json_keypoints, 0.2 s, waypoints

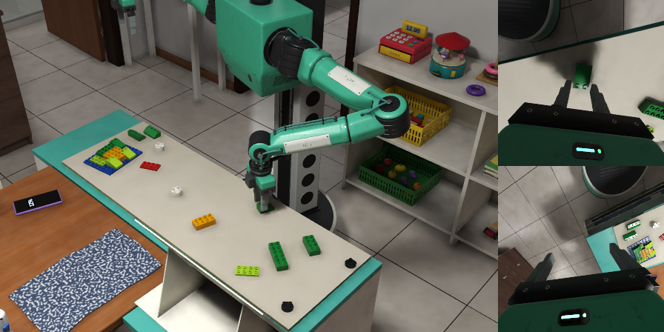R 404 -372 325, -1 0 -100, 0 100 0, 110. L 337 467 43, 0 0 -100, 13 99 0, 38. Base. Camera 1081 1679 1224, -40 -70 -59, -86 51 -1
{"right": {"points": [404.8, -372.5, 444.6, 403.5, -437.4, 324.5, 403.5, -307.4, 324.7]}, "left": {"points": [337.3, 466.6, 163.0, 340.7, 495.5, 43.0, 333.3, 437.8, 43.0]}, "base": [0.0, 0.0, 0.000]}

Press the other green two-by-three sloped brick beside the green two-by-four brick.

{"right": {"points": [403.7, -373.1, 444.3, 403.5, -438.1, 324.3, 403.6, -308.1, 324.2]}, "left": {"points": [338.1, 465.8, 162.9, 338.9, 476.8, 43.0, 336.4, 456.7, 42.8]}, "base": [0.3, -0.8, 0.000]}
